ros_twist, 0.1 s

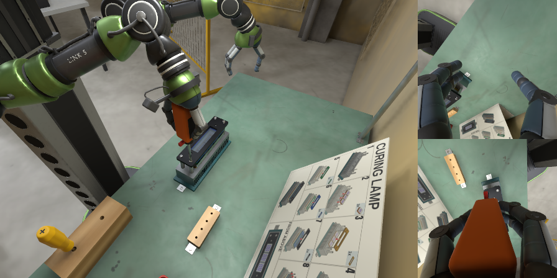R 418 -121 253, 2 1 -100, -85 52 -1, 36, tips 0 -27 145, 12 26 146, -12 26 145. L 523 266 207, -1 -1 -100, 93 37 -2, 87, tips 0 53 146, 12 -52 147, -12 -51 146. Base. Camera 542 -471 622, -13 66 -74, 98 20 1

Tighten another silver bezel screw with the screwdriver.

right_twist: {linear: {x: 0.000, y: 0.000, z: 0.000}, angular: {x: 0.00, y: 0.00, z: 0.00}}
right_gripper: {position: 0.021}
right_thumb: {thumb_x: 0.000, thumb_y: 0.000, thumb_z: 0.000}
right_index: {index_x: 0.000, index_y: 0.000, index_z: 0.000}
right_middle: {middle_x: 0.000, middle_y: 0.000, middle_z: 0.000}
left_twist: {linear: {x: 0.000, y: 0.000, z: 0.000}, angular: {x: 0.00, y: 0.00, z: 0.00}}
left_gripper: {position: 0.088}
left_thumb: {thumb_x: 0.000, thumb_y: 0.000, thumb_z: 0.000}
left_index: {index_x: 0.000, index_y: 0.000, index_z: 0.000}
left_middle: {middle_x: 0.000, middle_y: 0.000, middle_z: 0.000}
cmd_vel: {linear: {x: 0.000, y: 0.000}, angular: {z: 0.00}}
